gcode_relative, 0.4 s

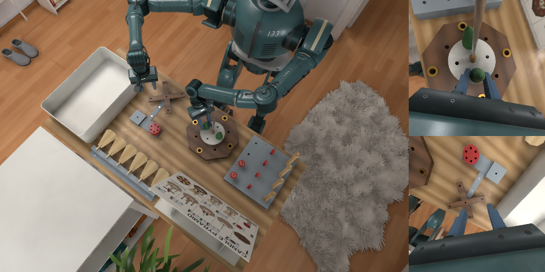R 445 -343 1009, -1 0 -100, 59 -81 -1, 46. L 443 -57 884, 29 41 -86, 81 -58 0, 30. Base. Camera 889 176 2078, -31 -17 -94, -47 89 -1

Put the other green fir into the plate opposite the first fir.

T2 G91 G1 X-0.1 Y-0.3 Z-2.0 A0.0 B0.0 C0.0 S0.1
